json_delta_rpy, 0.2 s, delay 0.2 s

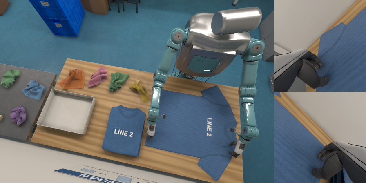R 671 -289 795, 0 0 -100, 100 0 0, 37, tips 15 22 124, 21 73 125, 4 75 124. L 670 313 795, 1 0 -100, -100 0 -1, 34, tips 16 -23 123, 21 -72 125, 4 -74 124. Base. Camera 816 -358 1982, -36 -8 -93, -20 98 -1

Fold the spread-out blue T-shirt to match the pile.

{"right": {"position": {"x": -0.4, "y": -0.1, "z": -0.8}, "grip": 0.00, "thumb": {"thumb_x": -0.2, "thumb_y": -2.4, "thumb_z": 1.4}, "index": {"index_x": 0.4, "index_y": -0.4, "index_z": 0.7}, "middle": {"middle_x": 0.0, "middle_y": -2.4, "middle_z": -0.5}}, "left": {"position": {"x": -0.3, "y": -0.2, "z": -0.7}, "grip": 0.00, "thumb": {"thumb_x": -0.9, "thumb_y": 6.5, "thumb_z": 3.7}, "index": {"index_x": 0.6, "index_y": -2.6, "index_z": 1.5}, "middle": {"middle_x": 0.0, "middle_y": 1.5, "middle_z": 0.2}}}
